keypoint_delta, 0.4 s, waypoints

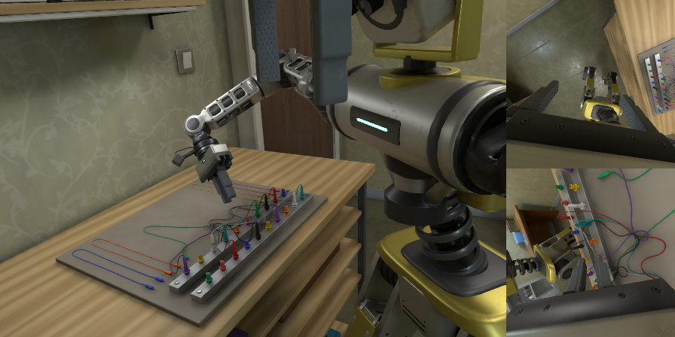R -100 405 885, 36 70 -61, -53 69 49, 17. L 27 44 308, 0 100 0, -29 0 96, 110. Base. Camera 1312, -3 36 93, 100 10 0

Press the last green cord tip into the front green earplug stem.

R451498451496509506540499530 L500501500 B500500500
